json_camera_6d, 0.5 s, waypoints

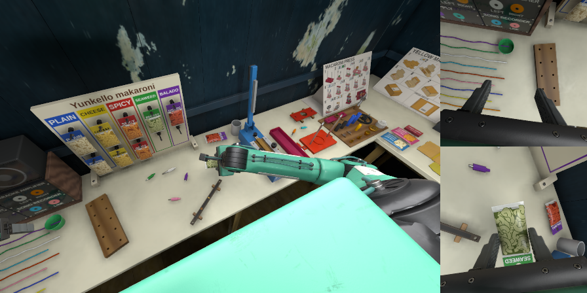R -10 65 765, -28 13 95, -9 -99 10, 48. L -547 232 467, -16 36 92, 90 -32 28, 73. Base. Camera 748, 1 -63 -77
{"right": {"position": [-0.010, 0.065, 0.765], "rotation": [-0.955, 0.061, -0.291, -0.095, -0.990, 0.103], "gripper": 0.048}, "left": {"position": [-0.547, 0.232, 0.467], "rotation": [-0.397, -0.877, 0.270, 0.904, -0.323, 0.281], "gripper": 0.073}, "base": [0.000, 0.000, 0.000]}

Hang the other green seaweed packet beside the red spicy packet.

{"right": {"position": [-0.075, 0.056, 0.761], "rotation": [-0.783, 0.575, -0.236, -0.512, -0.812, -0.280], "gripper": 0.047}, "left": {"position": [-0.547, 0.232, 0.467], "rotation": [-0.397, -0.877, 0.270, 0.904, -0.323, 0.281], "gripper": 0.073}, "base": [0.000, 0.000, 0.000]}
